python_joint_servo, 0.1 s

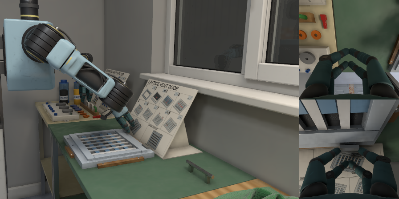R joints 53 8 -85 91 21 -83 -5, 474 65 53, 53 5 -85, 0 100 6, 40, tips 19 -27 131, 19 29 131, -19 5 131, -19 -8 131. L joints 91 93 -105 125 -98 79 -58, 352 376 135, 0 0 -100, 0 -100 0, 0, tips 19 6 130, 19 -7 131, -19 -8 130, -19 5 130. Torso joints 687. Base. Camera -47 -1134 421, 46 87 -18, 89 -46 3
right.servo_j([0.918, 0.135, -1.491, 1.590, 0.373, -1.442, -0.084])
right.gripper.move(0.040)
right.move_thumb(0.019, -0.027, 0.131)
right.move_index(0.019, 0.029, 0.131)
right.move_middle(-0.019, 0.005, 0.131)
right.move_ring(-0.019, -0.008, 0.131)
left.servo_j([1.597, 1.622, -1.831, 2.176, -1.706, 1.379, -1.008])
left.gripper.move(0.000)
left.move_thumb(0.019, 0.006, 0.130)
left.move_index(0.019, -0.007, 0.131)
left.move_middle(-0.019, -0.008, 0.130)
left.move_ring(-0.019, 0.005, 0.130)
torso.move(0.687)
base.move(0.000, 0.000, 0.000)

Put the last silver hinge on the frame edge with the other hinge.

right.servo_j([0.910, 0.131, -1.498, 1.582, 0.364, -1.435, -0.079])
right.gripper.move(0.025)
right.move_thumb(0.019, -0.024, 0.130)
right.move_index(0.019, 0.024, 0.130)
right.move_middle(-0.019, -0.002, 0.129)
right.move_ring(-0.019, -0.003, 0.129)
left.move_thumb(0.019, 0.004, 0.130)
left.move_index(0.019, -0.003, 0.129)
left.move_middle(-0.019, -0.005, 0.129)
left.move_ring(-0.019, 0.001, 0.129)
